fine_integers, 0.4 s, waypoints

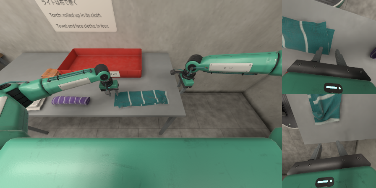R 532 -274 109, -1 0 -100, 100 8 -1, 50. L 516 199 65, 1 -5 -100, -8 100 -5, 44. Base. Head 0 55. Camera 128 0 627, 57 0 -82, 0 -100 0
53200,-27414,10916,-21309,-22985,86,4980,51616,19883,6538,-1284,31321,-757,4376,0,0,0,-2,9597

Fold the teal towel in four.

52808,-26550,10621,-21317,-22988,77,4743,50878,19523,6435,-1289,31331,-676,4190,4,-10,-1,7,9594
